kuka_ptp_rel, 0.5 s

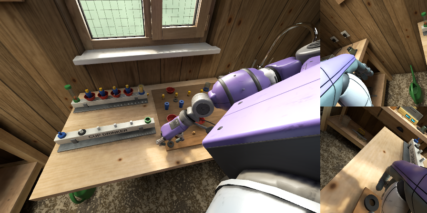R joints 55 98 -68 135 88 -24 -32, 291 -258 14, 0 0 -100, 50 86 -1, 28, tips 16 17 107, 16 76 108, 6 44 74, -10 41 66. L joints 128 89 -63 121 91 -92 32, 400 361 341, 0 0 -100, -100 0 0, 96, tips 15 12 123, 21 -106 124, 4 -106 125, -13 -107 122. Torso joints 429. Base. Head -44 44. Camera 147 -57 475, 52 -50 -70, -69 -72 0

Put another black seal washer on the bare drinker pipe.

R: PTP_REL {A1 -0.52, A2 -0.54, A3 -0.52, A4 -0.55, A5 -0.84, A6 0.65, A7 0.01}
R: GRIP(18.3)
R: SET_thumb({thumb_x 2.7, thumb_y 9.0, thumb_z 0.0})
R: SET_index({index_x 1.0, index_y -8.0, index_z 0.0})
